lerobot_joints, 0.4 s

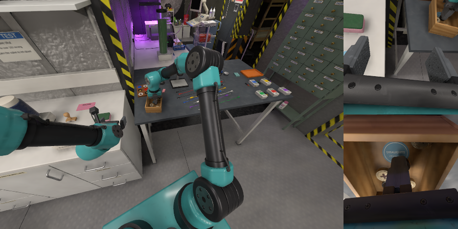R joints 5 42 86 155 -52 27, 668 -237 24, 2 0 -100, -28 -96 0, 0. L joints -32 21 141 24 -44 151, 496 50 149, 84 -36 -39, -39 -92 0, 94. Camera 39 -37 604, 59 -32 -75, -47 -88 0
{"right_j1.pos": 5.0, "right_j2.pos": 41.9, "right_j3.pos": 85.9, "right_j4.pos": 154.6, "right_j5.pos": -52.3, "right_j6.pos": 26.9, "right_grip.pos": 0, "left_j1.pos": -32.2, "left_j2.pos": 21.5, "left_j3.pos": 140.8, "left_j4.pos": 23.6, "left_j5.pos": -43.8, "left_j6.pos": 150.7, "left_grip.pos": 100}

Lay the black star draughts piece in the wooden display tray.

{"right_j1.pos": 3.5, "right_j2.pos": 39.9, "right_j3.pos": 88.3, "right_j4.pos": 147.7, "right_j5.pos": -47.6, "right_j6.pos": 40.4, "right_grip.pos": 40, "left_j1.pos": -32.2, "left_j2.pos": 21.5, "left_j3.pos": 140.8, "left_j4.pos": 23.6, "left_j5.pos": -43.8, "left_j6.pos": 150.7, "left_grip.pos": 100}
